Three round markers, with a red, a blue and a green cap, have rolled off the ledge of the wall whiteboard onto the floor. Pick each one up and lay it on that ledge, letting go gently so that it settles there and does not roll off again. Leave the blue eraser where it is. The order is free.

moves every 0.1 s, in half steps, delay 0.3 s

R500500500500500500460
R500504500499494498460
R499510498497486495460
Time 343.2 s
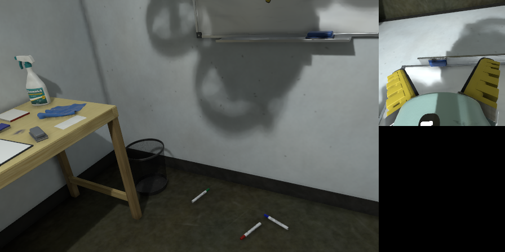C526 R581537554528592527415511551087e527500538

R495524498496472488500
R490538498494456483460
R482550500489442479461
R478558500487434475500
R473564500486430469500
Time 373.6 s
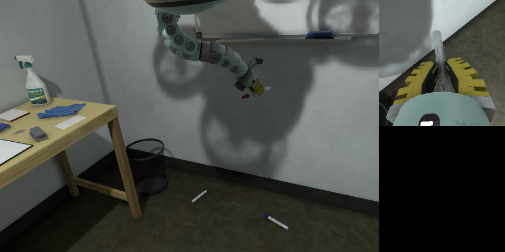C526 R557627576552580530546503411013e491572556

R551408534507544501500
R550404535507544501500
R545400535507542501500
R540402538505540502500
R539404545504536500500
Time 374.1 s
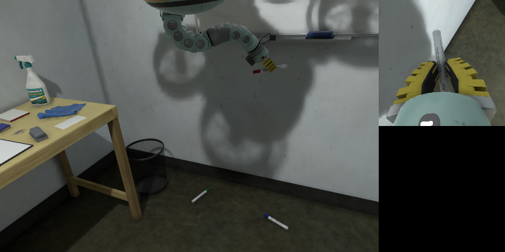C526 R573606587559580514511509401013e502570576

R541408553504534500500
R548426567504528500500
R551450577504522500500
R548482576502512499500
R537506564
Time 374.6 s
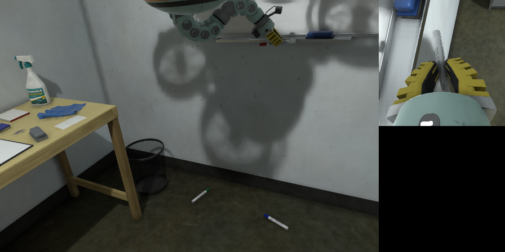C526 R584582597561579498478514404013e516560593

R525520544
R516516526
R506512512
hold
R500504500500500500500
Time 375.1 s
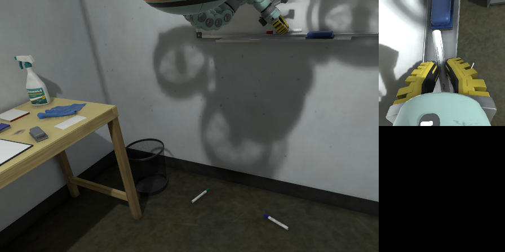C526 R595577614560579492467516407013e527552607

hold
hold
R501502502
R502504504
R503508505
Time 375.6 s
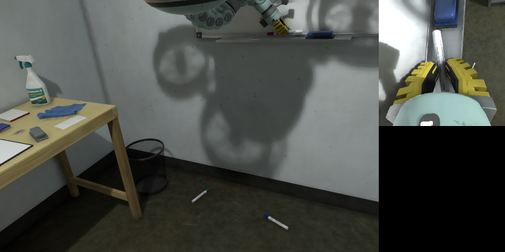C526 R596579616561579492467516407013e528552607

R503508505
R503510505
R504508503
R504510503
R503510501
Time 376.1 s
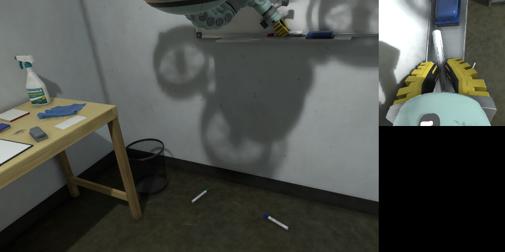C526 R596580617560579492467516407013e528553608

R501510502
R500508500
R500508500
R500508500
R500500500
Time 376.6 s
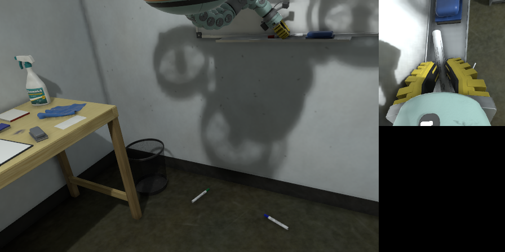C526 R597583617560579492467516407013e528553608

hold
hold
hold
hold
hold
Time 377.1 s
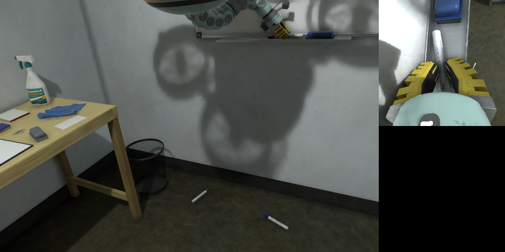C526 R597583617561579492467516407013e528553608

R500500500500500500512
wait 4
R499502498
hold
R498498496
R498490496
R496480493
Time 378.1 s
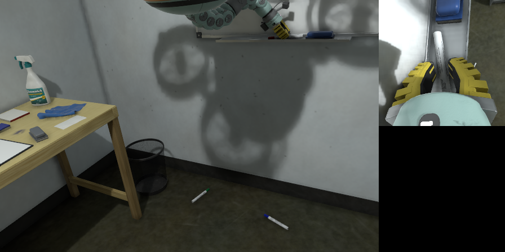C526 R597583618561579492468516407023e528553608

R496472493
R492470488
R486472478
R472482454498502501500
R457490425498506501500
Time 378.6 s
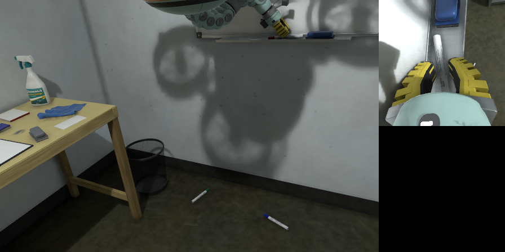C526 R596579616561579492467516407024e528552607

R449518414496510502500
R453550418495516503509
R462582434494522505500
R471600448494526505512
R477604460494528505500
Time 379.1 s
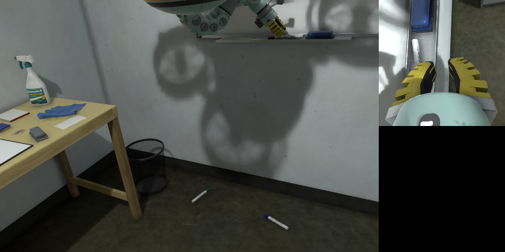C526 R587577601560579489464515408024e522555600

R480608465494528505500
R482610469494528505500
R484610470496528505500
R483608471496528506500
R482608469496526506500
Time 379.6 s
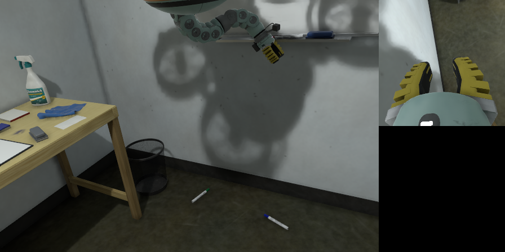C526 R580603590551581471443507418038e514565595

R480602465498522505500
R480590461499518503500
R481566463499514503500
R484542470499508503500
R494518480
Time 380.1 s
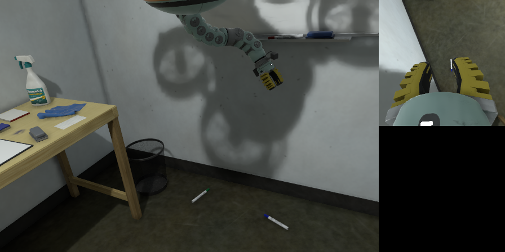C526 R576630581539582458426501433038e517571594

hold
R499502498
hold
hold
hold
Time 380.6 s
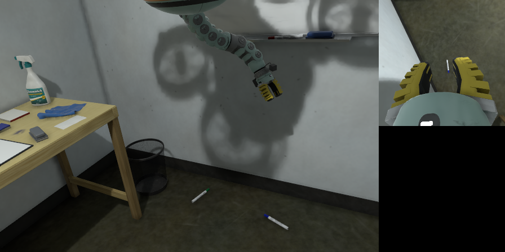C526 R573638575536582456423500436038e520573591

R501504502
R501510502e501510502
R500516500e498518501
R497524499e497528499
R499530498e499532498
R501538502e500540500
R500544500e500544500
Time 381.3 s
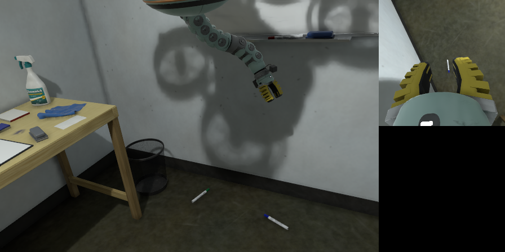C526 R573640576536582456423500436038e520575591

R500550500e503544501
R500554500e507544501
R500552500e507544501
R498548501e500544500
R500542500e499544498
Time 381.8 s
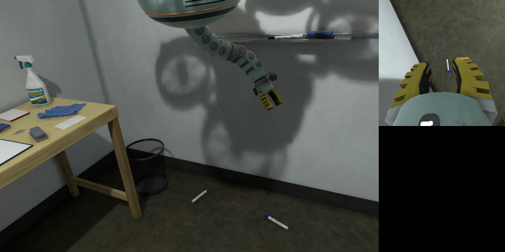C526 R573650576536582456423500436038e520584591

R500542500e499544498
R500544500e500544500
R500546500e500544500
R500546500e500544500
R500542500e500544500
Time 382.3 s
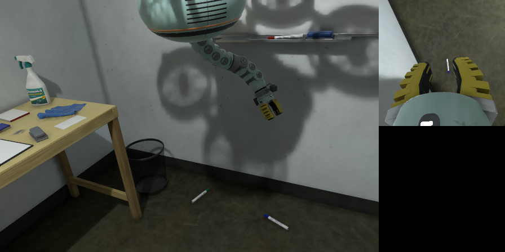C526 R573662576536582456423500436038e521595591

R500540500e498544501
R500544500e500544500
R500546500e500544500
R500544500e500544500
R500540500e497544499
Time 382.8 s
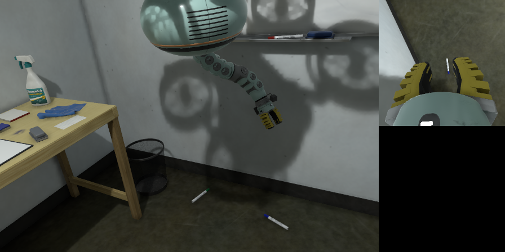C526 R573673576536582456423500436038e521606591

R500542500e497544499
R500546500e502544499
R500546500e503544501
R500544500e500544500
R500542500e498544501
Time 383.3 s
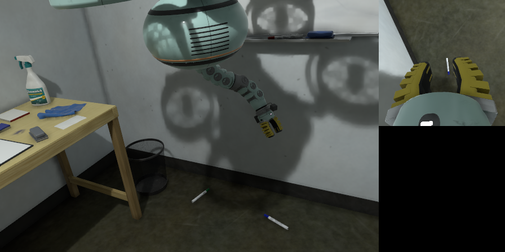C526 R573684576536582456423500436038e521618591

R500542500e498544501
R500542500e499544498
R500546500e502544499
R500546500e500544500
R499544498e498544501
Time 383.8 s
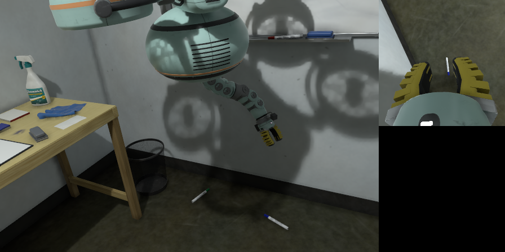C526 R573695576536582456423500436038e521629591

R500542500e498544501
R500542500e498544501
R501544502e500544500
R500544500e500544500
R498544501e500544500
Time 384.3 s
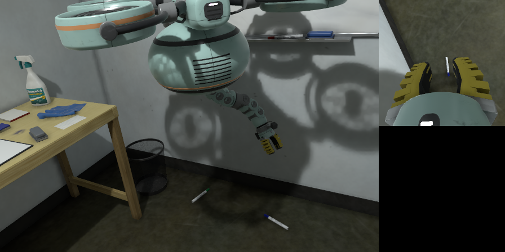C526 R573706575536582456423500436038e521640591

R500542500e499544498
R500544500e500544500
R500544500e500544500
R499544498e500544500
R501542502e500544500
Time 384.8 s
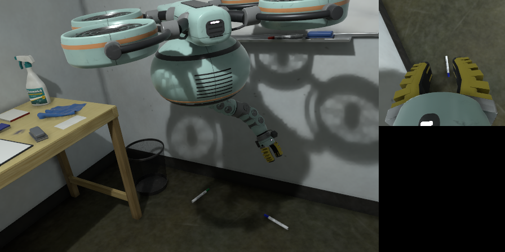C526 R573717576536582456423500436038e521651591

R500544500e500544500
R500544500e500544500
R500542500e499544498
R500536500e495544498
R498530501e493542499
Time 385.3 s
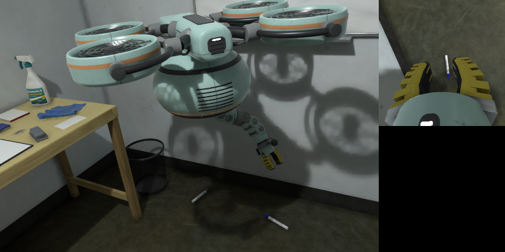C526 R573728576536582456423500436038e521662591

R497524499e496532500
R500514500e500518500
R503506501e503506501
Re503502501
hold
